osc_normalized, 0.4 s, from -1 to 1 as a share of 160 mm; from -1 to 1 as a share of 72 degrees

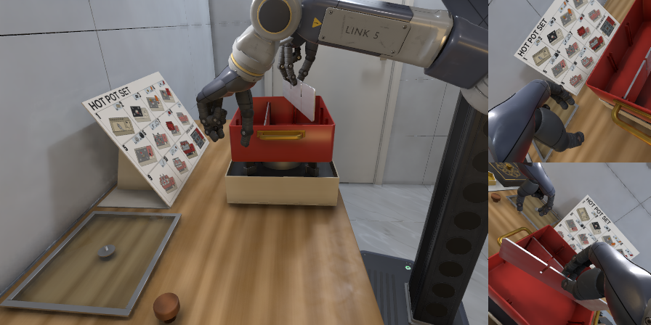R 327 190 273, 5 2 -100, 87 49 6, 0, tips 15 41 124, 23 54 125, 6 54 125, -10 43 56, -22 42 51. L 402 415 207, 0 0 -100, -97 26 0, 50, tips 15 -14 125, 24 -79 126, 6 -79 125, -10 -40 66, -21 -39 59. Base. Camera 176 883 399, 36 -83 -43, -93 -37 -5

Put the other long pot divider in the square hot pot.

[-0.002, -0.003, -0.052, -0.002, 0.002, -0.031, 0.99, 0.000, 0.000, 0.000, 0.000, 0.000, 0.000, 0.000, 0.000, 0.000, 0.000, 0.000, 0.000, 0.000, 0.000, 0.000, 0.000, 0.000, 0.000, 0.000, 0.000, 0.000, -0.04, 0.000, 0.000, 0.000, 0.000, 0.000, 0.000, 0.000, 0.000, 0.000, 0.000, 0.000, 0.000, 0.000, 0.000, 0.000, 0.000, 0.000, 0.000]
